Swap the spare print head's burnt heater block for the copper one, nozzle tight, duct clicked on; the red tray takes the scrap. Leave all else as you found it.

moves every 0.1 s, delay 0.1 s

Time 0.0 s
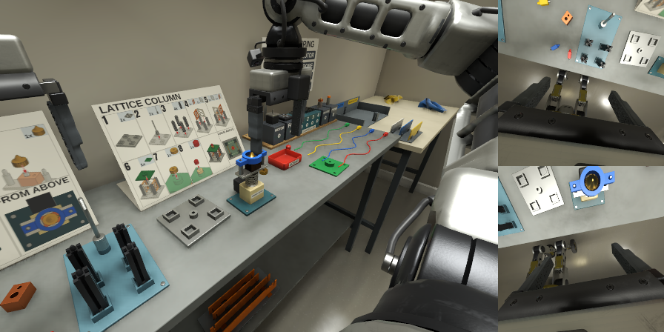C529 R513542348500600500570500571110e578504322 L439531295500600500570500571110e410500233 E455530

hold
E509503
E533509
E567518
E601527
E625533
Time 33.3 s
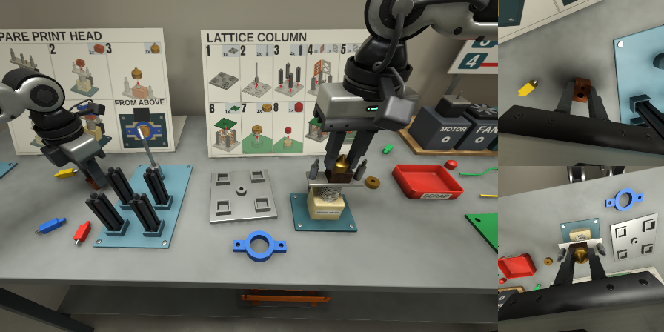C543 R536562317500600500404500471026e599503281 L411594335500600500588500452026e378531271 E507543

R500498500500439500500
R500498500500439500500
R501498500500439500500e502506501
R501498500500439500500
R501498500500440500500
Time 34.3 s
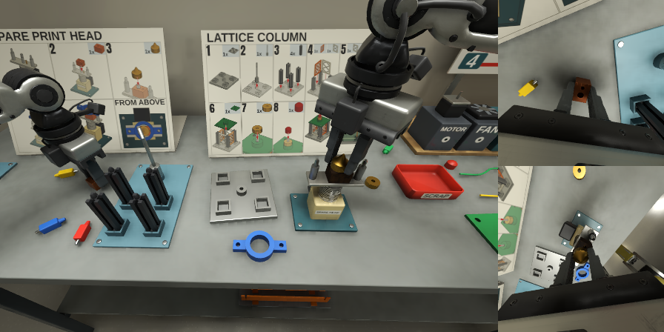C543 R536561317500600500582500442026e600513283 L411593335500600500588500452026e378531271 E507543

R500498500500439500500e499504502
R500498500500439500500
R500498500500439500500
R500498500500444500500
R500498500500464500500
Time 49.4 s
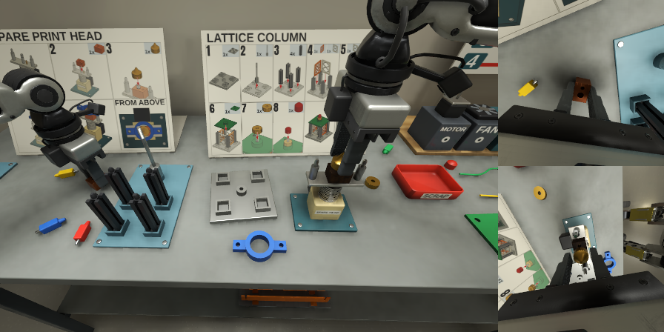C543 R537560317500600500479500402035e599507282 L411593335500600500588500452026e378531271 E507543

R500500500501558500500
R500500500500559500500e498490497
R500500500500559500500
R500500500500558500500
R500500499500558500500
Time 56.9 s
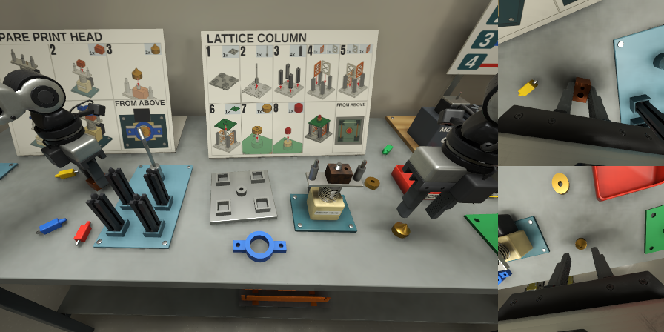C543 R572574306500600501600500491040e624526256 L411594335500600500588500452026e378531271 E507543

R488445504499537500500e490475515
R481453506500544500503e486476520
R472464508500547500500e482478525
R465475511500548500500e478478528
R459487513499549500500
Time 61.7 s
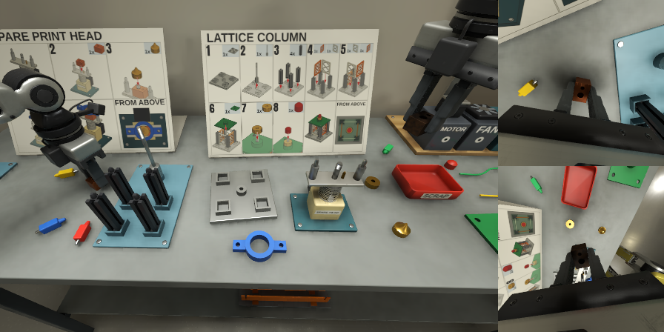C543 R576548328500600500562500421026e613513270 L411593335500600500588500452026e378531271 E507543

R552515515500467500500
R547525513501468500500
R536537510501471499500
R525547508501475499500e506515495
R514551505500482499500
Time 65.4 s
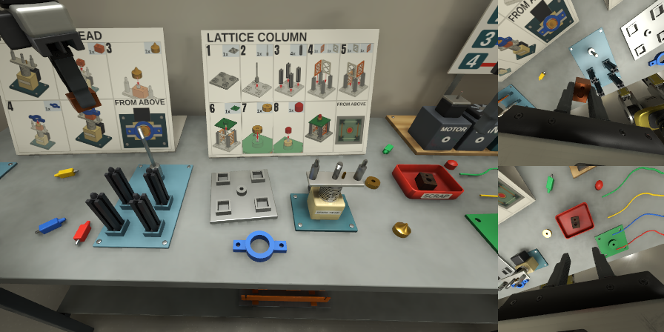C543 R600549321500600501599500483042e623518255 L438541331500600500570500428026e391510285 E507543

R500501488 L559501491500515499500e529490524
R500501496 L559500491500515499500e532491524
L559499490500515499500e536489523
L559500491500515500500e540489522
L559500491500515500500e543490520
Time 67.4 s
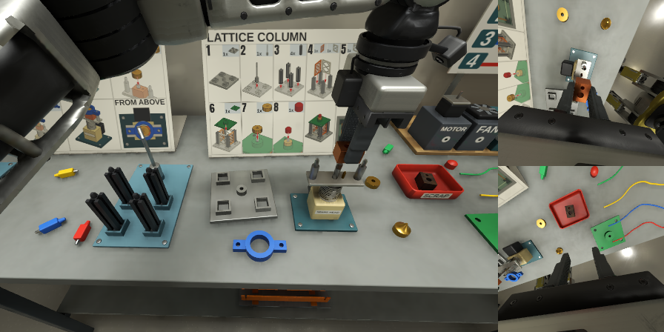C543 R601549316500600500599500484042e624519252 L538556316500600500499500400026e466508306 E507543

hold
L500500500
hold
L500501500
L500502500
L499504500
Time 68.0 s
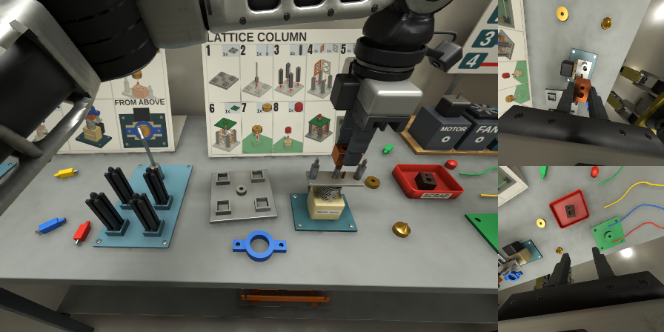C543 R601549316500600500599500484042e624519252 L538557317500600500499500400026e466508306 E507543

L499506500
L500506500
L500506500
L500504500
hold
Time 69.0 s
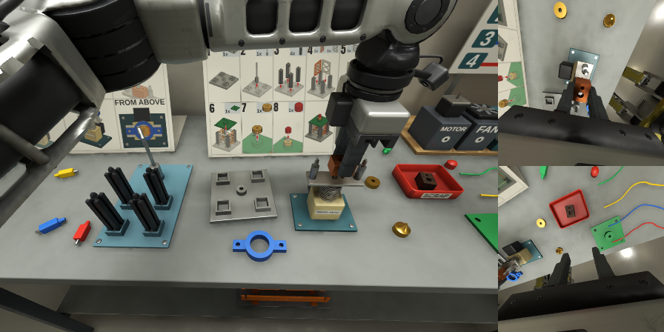C543 R601549316500600500599500484042e624519252 L538565317500600500499500400026e466512307 E507543

L500511500
L500508500
hold
hold
hold
L500503500500500500514
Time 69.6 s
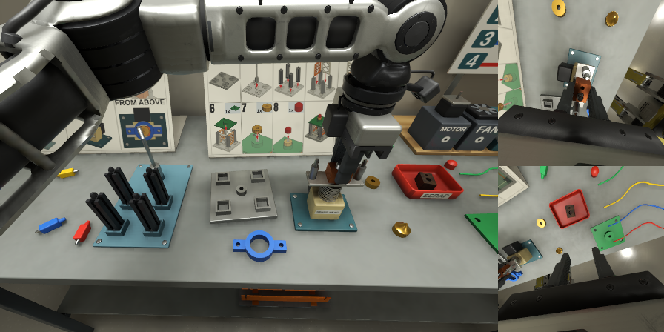C543 R601549316500600500599500484042e624519252 L538567317500600500499500400026e466513308 E507543

hold
hold
hold
R496499498 L500495500
R488500496 L500486500
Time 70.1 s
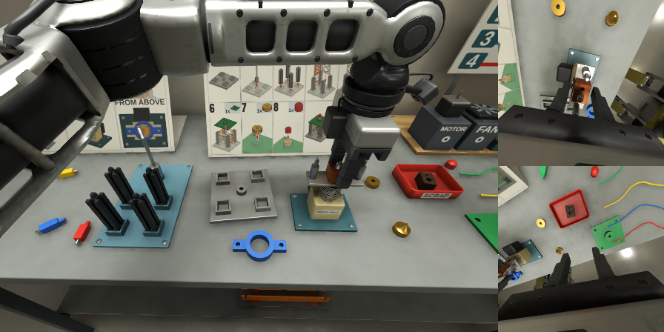C543 R600549316500600500599500484042e624519252 L537567317500600500499500400040e466513308 E507543

R476501492500498500500 L498473500500499500503
R462504488500496500500 L494460499500496500500e496476494
R455511485500495500500 L480460500500488500521e482476497
R454522484499494500500 L460473500500477500500e462482503
R461534487499494501500 L447488500499467500524e447489505
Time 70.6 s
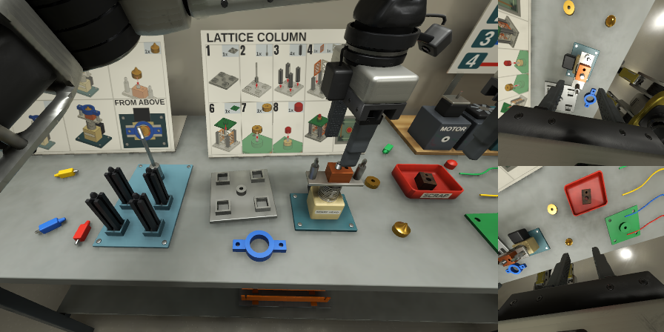C543 R581554309501600500600499491042e623519255 L529551317500600501517501401061e457504307 E507543

R471544491500494501500 L443496500499460500500e444492502
R483549494500495501500 L445499499500456501523e445493497
R491549497500496500500 L447500499500455501500e448492492
R497541499500498500500 L446500500499455500500e448493488
R499530499 L445501499499455500500
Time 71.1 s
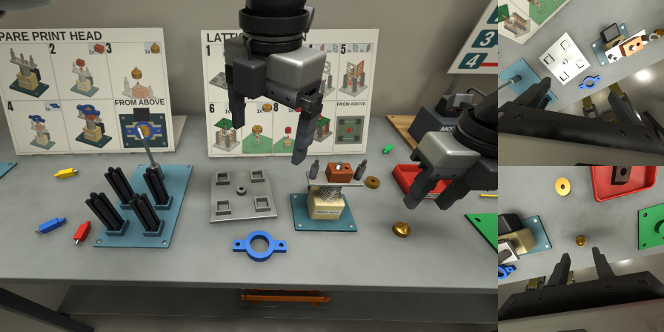C543 R572578306501600500600499499042e624526256 L499549316500600501582500443108e428500304 E507543

R500517500 L445501499499458500500
R500507500 L445500499499464501500
L453500500499473501500
L466501500500483501500
L481501500500492501500
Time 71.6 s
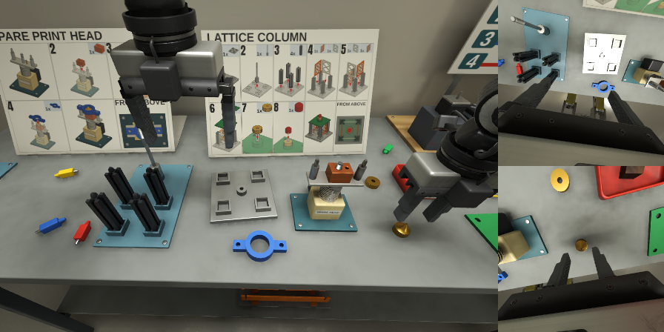C543 R572583306500600500600500499042e624527256 L474549315500600500600500497108e405502294 E507543

L492500500
hold
hold
L501500500500500500500
R500503500
R501510500 L500500500
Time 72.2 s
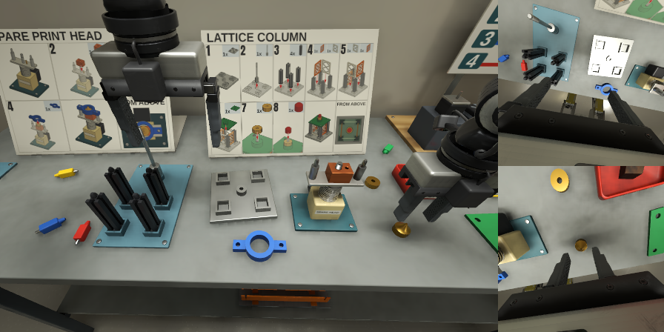C543 R572583306500600500600500499042e624527256 L472549315500600500600500500108e404502293 E507543

R501518500
R500524501
R500523500
R500517500
R500510500
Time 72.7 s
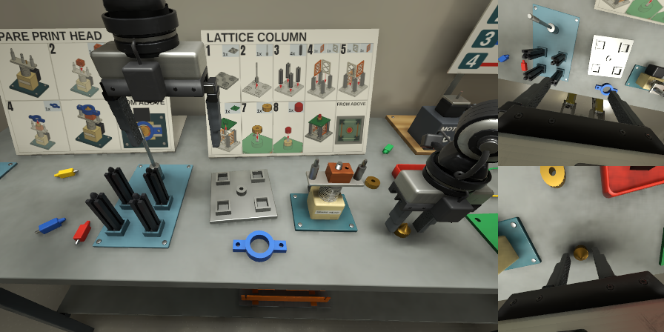C543 R572593306500600500600500499042e624531256 L472549315500600500600500500108e404502293 E507543

hold
hold
R500500500500500500460
R500500500500500500460
R500500500500500500473
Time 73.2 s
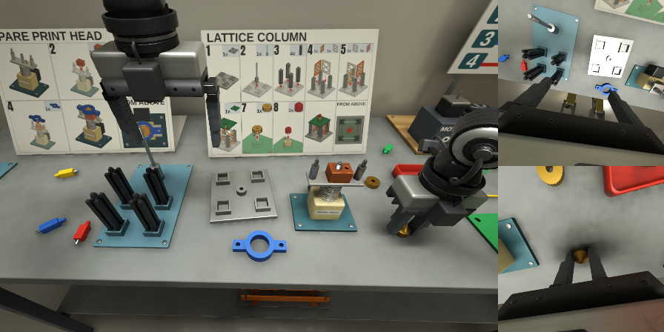C543 R572595306500600500600500499026e624531256 L472549315500600500600500500108e404502293 E507543

hold
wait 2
R500489500
R500477500e500490498
R500460500e501484497
R500448500500499500500e499482500 Le500498498
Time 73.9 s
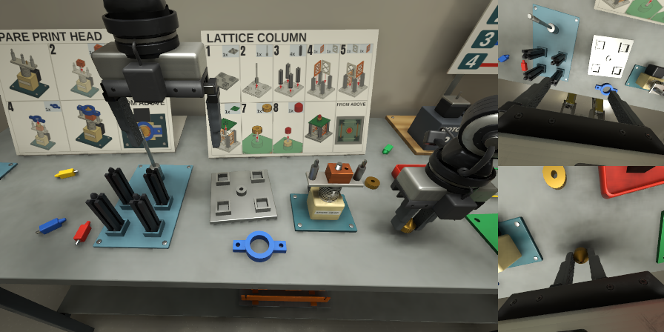C543 R572582306500600500600500499026e624527256 L472549315500600500600500500108e404501293 E507543

R498441501500495500500e497481503
R494439502500491500500
R484442504499486500500
R473448508499481500500
R460463513500479500500
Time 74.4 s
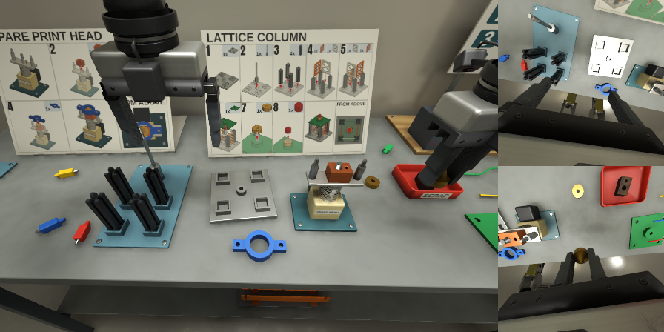C543 R566554308500600500598500519026e619517263 L472549315500600500600500500108e404501293 E507543

R449479516500479500500e468480540
R443494517500480500500
R445504517500483500500
R459514513500488500500
R475519508501493500500
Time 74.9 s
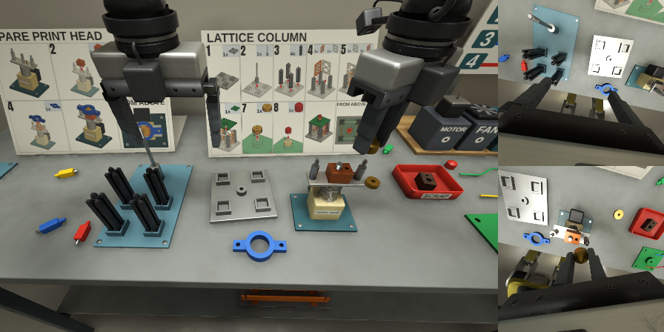C543 R539552316501600499587500550026e601511282 L472550315500600500600500500108e404501293 E507543

R489518503
R497514501
R500507500500500501500
hold
R500500500
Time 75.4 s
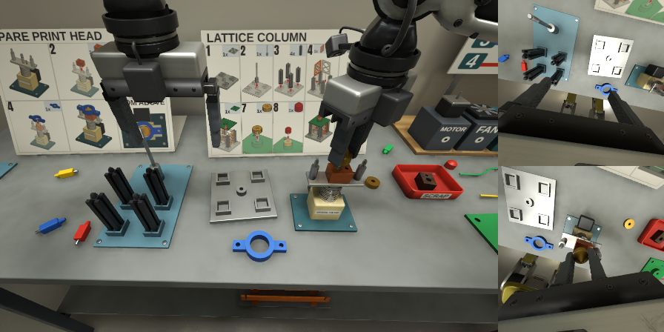C543 R536558317500600500585500552026e600514284 L472550315500600500600500500108e404501293 E507543

hold
hold
R500500500500496500500
R500501500500491500500
R500501500500489500500
R500502500500490500500
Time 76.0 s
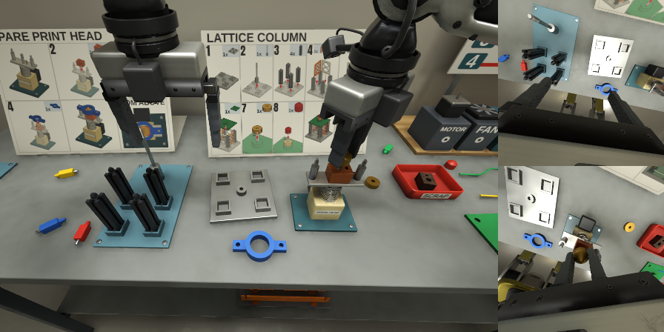C543 R536558317500600500579500561026e600515284 L472550315500600500600500500108e404501293 E507543

R500503500
R500506500
R500507500
R500507500
hold
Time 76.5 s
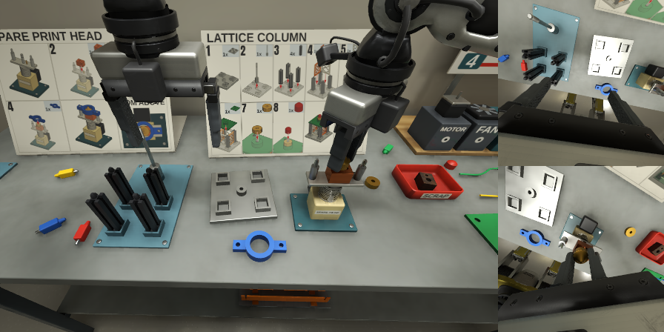C543 R536561317500600500576500564026e600516285 L472550315500600500600500500108e404501293 E507543

hold
hold
R500502500500524500500e501495498
R500502500500549500500
R500503500500560500500
R500503500500561500500
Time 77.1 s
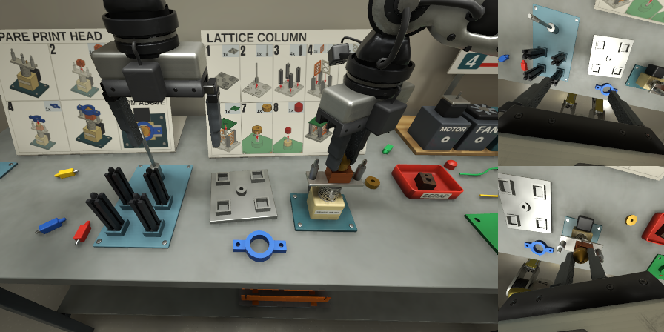C543 R536561317500600500597500525026e600514284 L472550315500600500600500500108e404501293 E507543

R500503500500561500500e499492498
R500503500500562500500
R500503500500562500500
R500502500500561500500
R500502500500561500500e500491497
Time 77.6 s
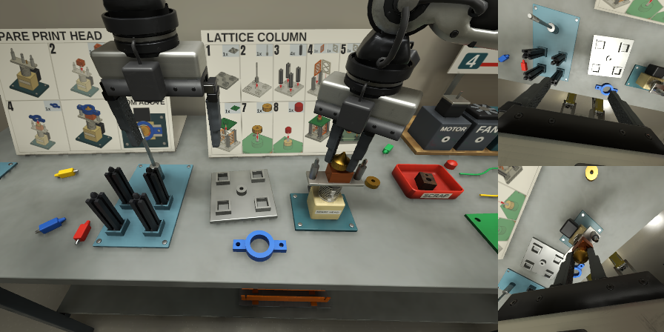C543 R536561317500600500565500424026e600511283 L472549315500600500600500500108e404501293 E507543

R500502500500561500500
R500503500500561500500
R501502500500562500500e499491497
R501502500500562500500
R500503500500561500500
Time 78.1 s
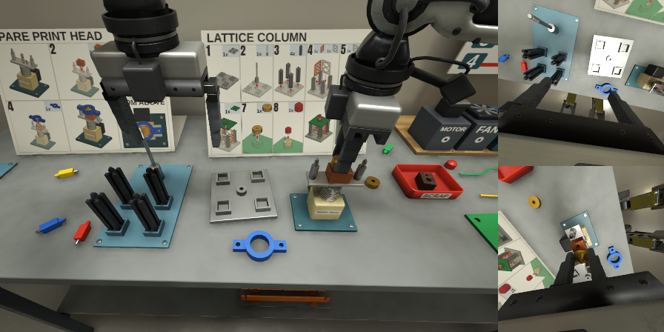C543 R536561317500600500460500408026e599506281 L472549315500600500600500500108e404501293 E507543

R500503500500561500500e498490497
R500503500500561500500
R500503500500561500500
R500503500500561500500
R500503500500561500500e496488496
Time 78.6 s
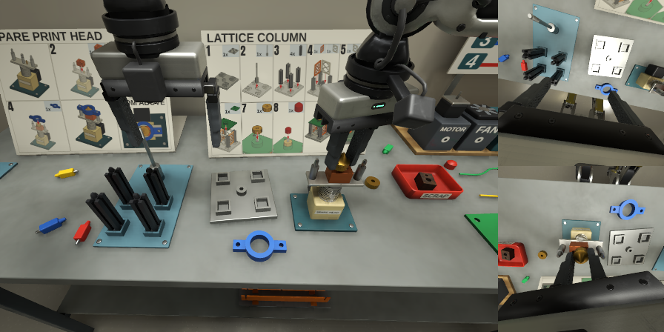C543 R536561317500600500400500507026e598501280 L472550315500600500600500500108e404501293 E507543

R500503499500561500500
R500503500500562500500
R500503500500561500500
R500503500500561500500e494487496
R500503500500557500500
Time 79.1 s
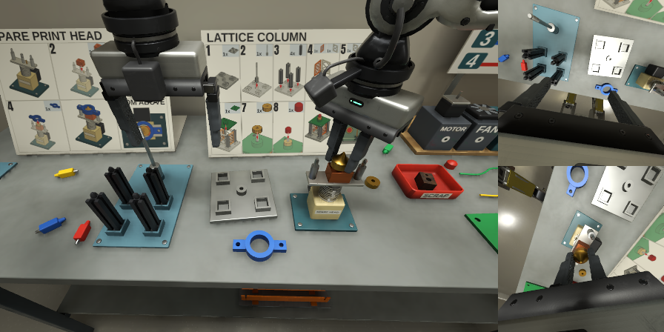C543 R537561317500600500452500588026e596494278 L472549315500600500600500500108e404501293 E507543

R500503500500537500500
hold
hold
hold
R500503500500500500510
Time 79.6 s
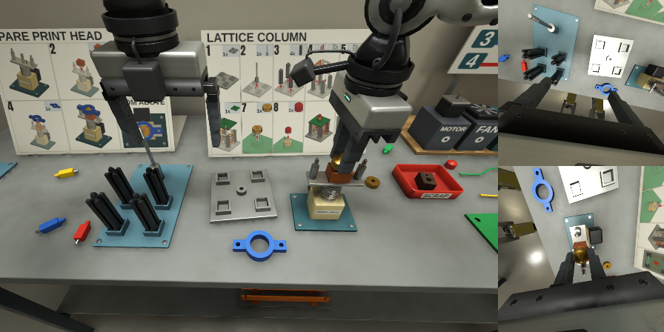C543 R537561317500600500493500600026e595492277 L472549315500600500600500500108e404501293 E507543

R500503500500500500509
hold
hold
R499499500500487500500
R500499500500464500500
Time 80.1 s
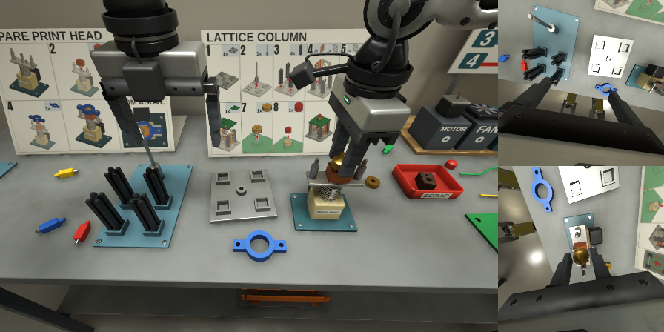C543 R536561317500600500486500599035e595493277 L472549315500600500600500500108e404501293 E507543

R500500500500448500500
R500500500500442500500e504510504
R500500500500441500500
R500500500500441500500
R500500500500441500500
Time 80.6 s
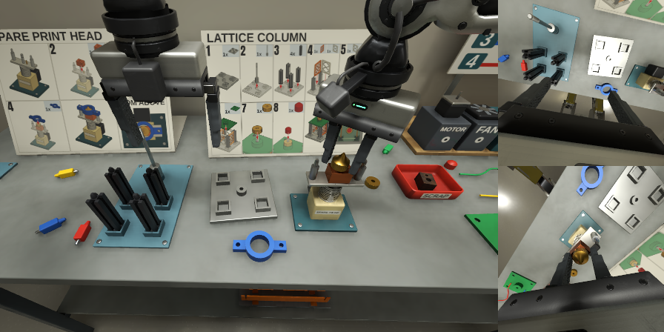C543 R536562317500600500404500529035e598499279 L472550315500600500600500500108e404501293 E507543

R500500500500441500500
R500500500500441500500e502507502
R501500500500441500500
R500500500500441500500
R500500500500441500500
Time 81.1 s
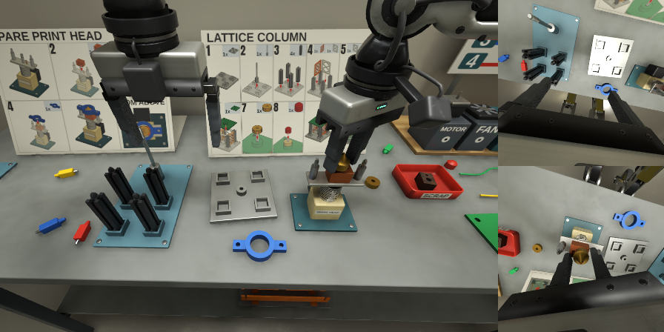C543 R536561317500600500430500429035e599504281 L472549315500600500600500500108e404501293 E507543

R500500500500441500500
R500500500500441500500e500507503
R500500500500441500500
R500500500500441500500
R500500500500441500500
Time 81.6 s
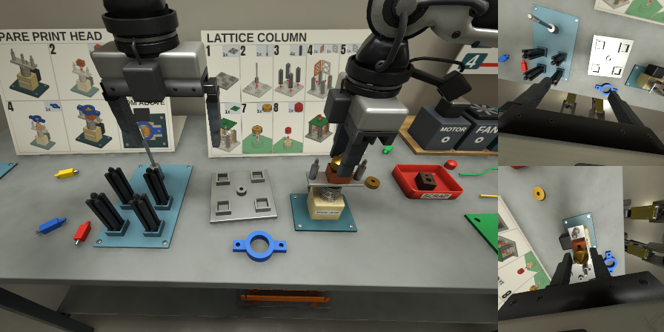C543 R536561317500600500530500405035e600509282 L472550315500600500600500500108e404501293 E507543

R500500500500441500500e500506502
R500500500500441500500
R500500500500441500500
R500500500500441500500
R500500500500441499500e499504502
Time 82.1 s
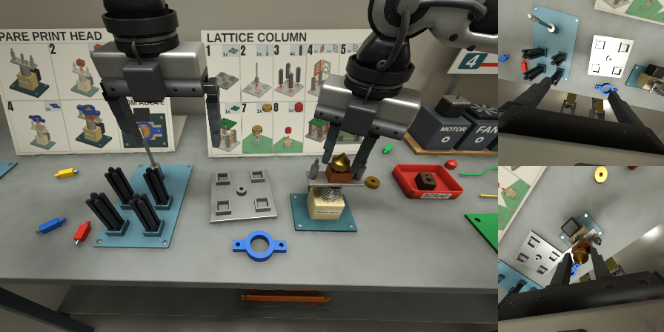C543 R536561317500600500596500472035e600514283 L472550315500600500600500500108e404501293 E507543

R500500500500441499500
R500499500500441500500
R500500500499454500500
R500500500500477500500
R500500500500494500465
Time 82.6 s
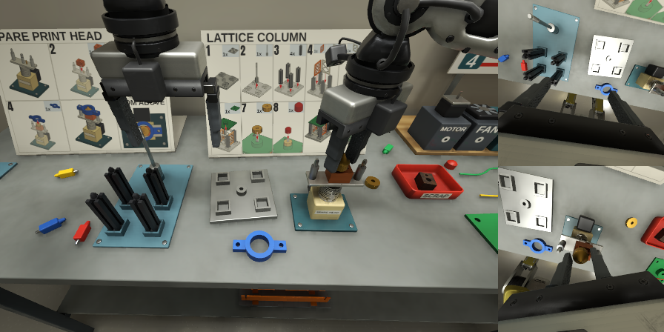C543 R536561317500600500584500554035e600516284 L472550315500600500600500500108e404501293 E507543

R500500500
hold
hold
R500500500500513500500
R500500500500537500500
R500500500500554500500e499491498
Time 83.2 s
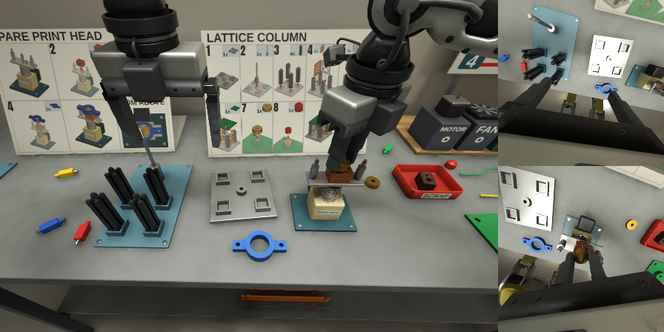C543 R536561317500600500595500532026e600516284 L472550315500600500600500500108e404501293 E507543

R500500500500560500500
R500501500500561500500
R500501500500561500500
R500501500500561500500e499491498
R500501500500560500500
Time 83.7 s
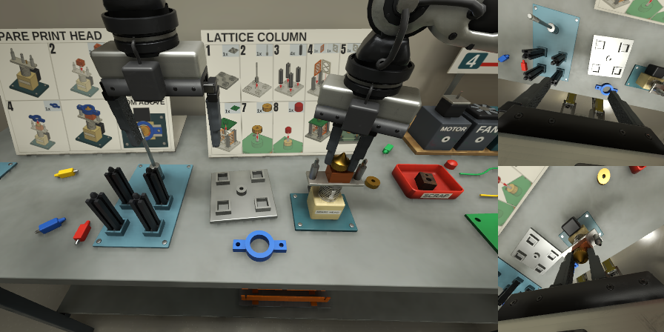C543 R536561317500600500578500438026e600511283 L472549315500600500600500500108e404501293 E507543

R500501500500560500500
R500501500500561500500
R500501500500561500500e499490497
R500501500500561500500
R500501500500561500500
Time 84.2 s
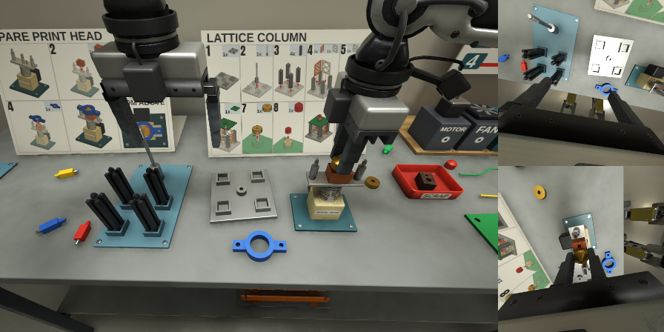C543 R536561317500600500478500402026e600507282 L472550315500600500600500500108e404501293 E507543

R500501500500560500500
R500501500500560500500e497489497
R500501500500561500500
R500501500500561500500
R500501500500561500500
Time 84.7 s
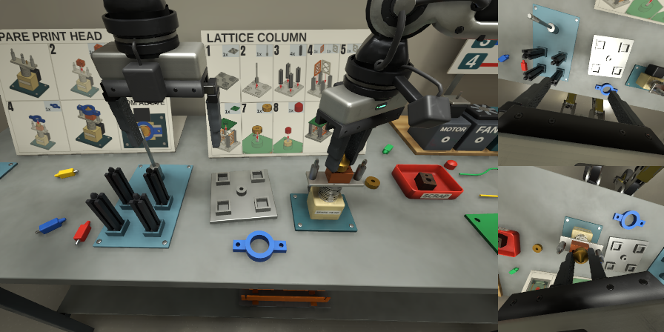C543 R536561317500600500403500477026e599502280 L472550315500600500600500500108e404501293 E507543

R500501500500561500500e496488496
R500501500500560500500
R500501500500560500500
R500501500500561500500
R500501500500561500500e494486496
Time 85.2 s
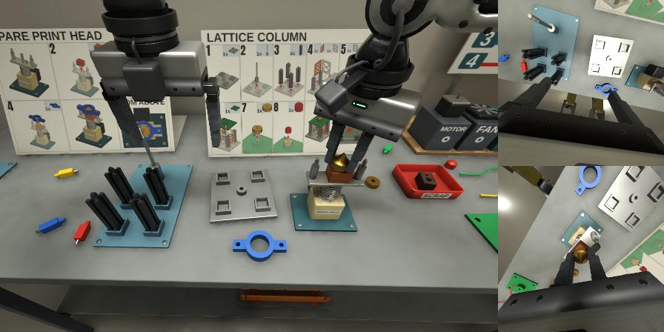C543 R536561317500600500436500577026e597496278 L472549315500600500600500500108e404501293 E507543

R500501500500561500500
R500501500500547500500
R500501500500523500500
hold
hold
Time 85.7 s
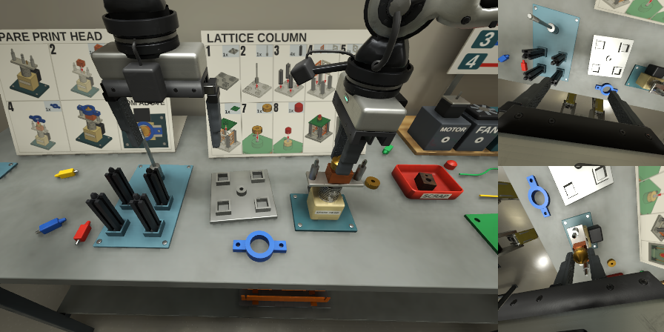C543 R537561317500600500508500600026e595492277 L472550315500600500600500500108e404501293 E507543

R500501500500500500510
R500501500500500500509
hold
hold
R500499500500495500500
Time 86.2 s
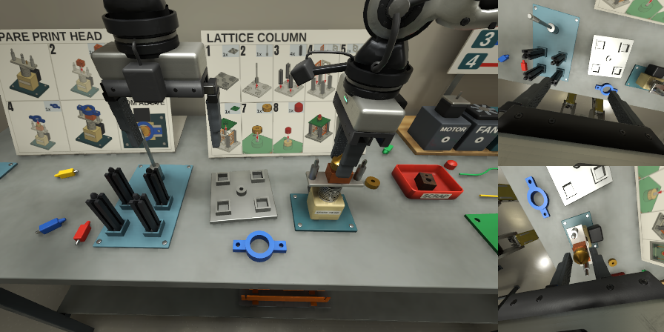C543 R536562317500600500508500600035e595492277 L472550315500600500600500500108e404501293 E507543

R500499500500475500500
R500500500500453500500
R500500500500442500500
R500500500500440500500e505511503
R500500500500439500500
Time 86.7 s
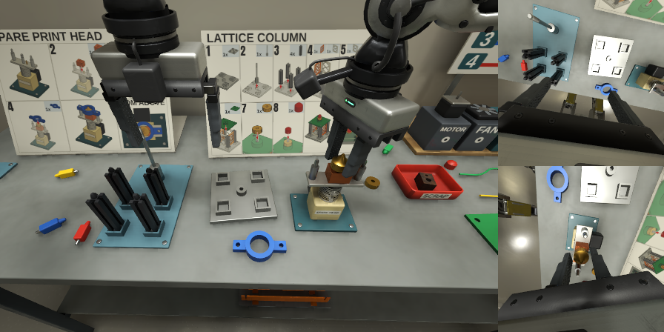C543 R536561317500600500434500575035e597497278 L472550315500600500600500500108e404501293 E507543

R500500500500439500500
R500500501500440500500
R500500500500440500500e503509503
R500500500500439500500
R500500500500439500500
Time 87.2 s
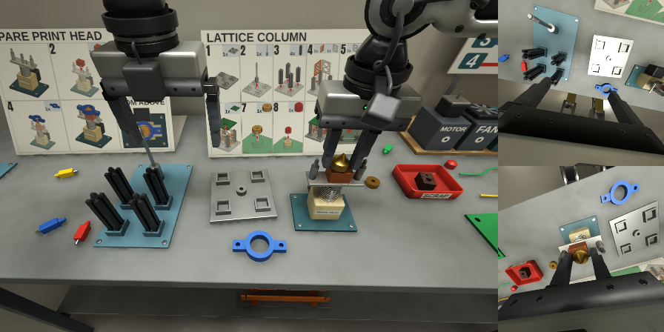C543 R536561317500600500401500485035e599503280 L472549315500600500600500500108e404501293 E507543

R500500500500440500500
R500500500500440500500e502508502
R500500500500439500500
R500500500500439500500
R500500500500439500500e501507502
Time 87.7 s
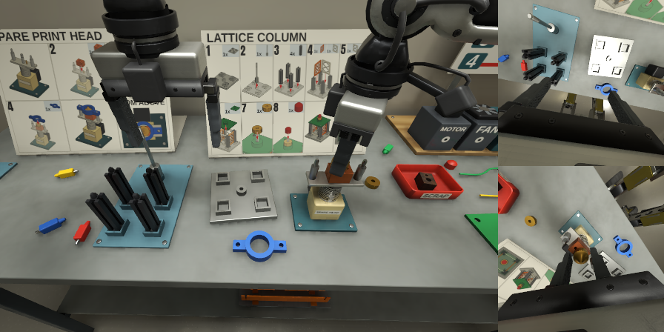C543 R536561317500600500470500404035e600508282 L472550315500600500600500500108e404501293 E507543

R500501500499440500500
R500500500500440500500
R500500500500439500500
R500500500500439500500e500506502
R500500500500440500500
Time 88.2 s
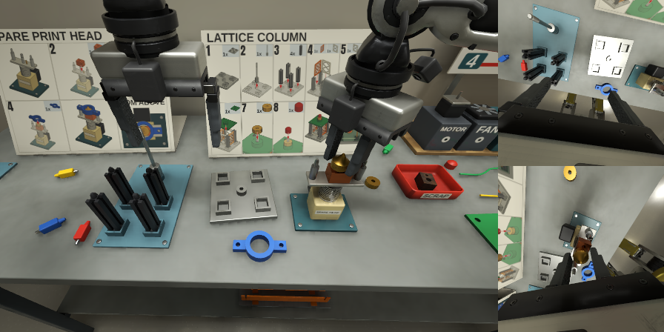C543 R536561317500600500573500432035e600512283 L472549315500600500600500500108e404501293 E507543

R500500500500440500500
R500500500500439500500
R500500500500439500500e499505502
R500500500500444500500
R500500500500464500500
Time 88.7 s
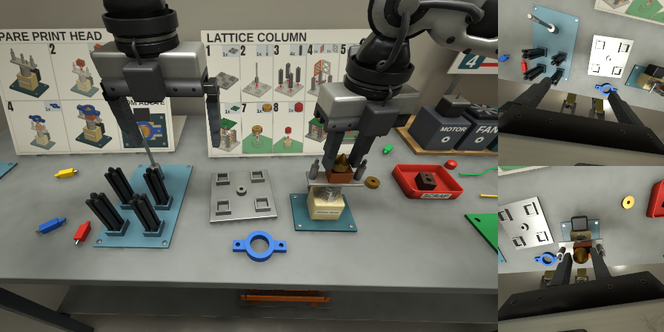C543 R536561317500600500594500535035e600516284 L472550315500600500600500500108e404501293 E507543

R500500500500486500465
hold
hold
hold
R500500500500505500500
